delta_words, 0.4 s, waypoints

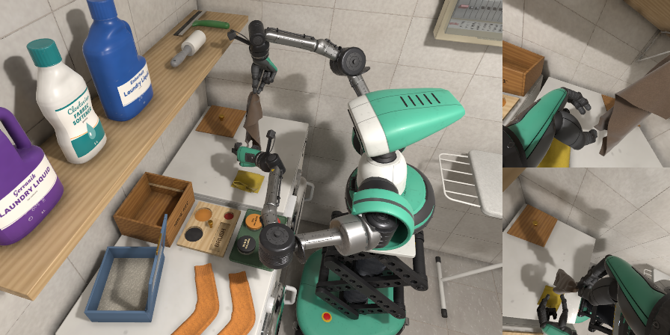R 20 655 1073, -18 94 -30, 49 35 80, 0, tips 15 37 126, 24 49 125, 6 48 126, -10 43 56, -22 42 51. L -16 873 1007, 3 46 89, 100 1 -3, 39, tips 15 -20 124, 24 -74 125, 6 -74 125, -10 -40 66, -22 -39 59. Base. Camera 1043, 0 70 71, 100 0 0

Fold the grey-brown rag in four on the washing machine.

R away 1t501517494i498494498m499492496r500500500l500500500 L left 1 down 32 away 31 close 5t500495500i499502500m500504499r500500500l500500500
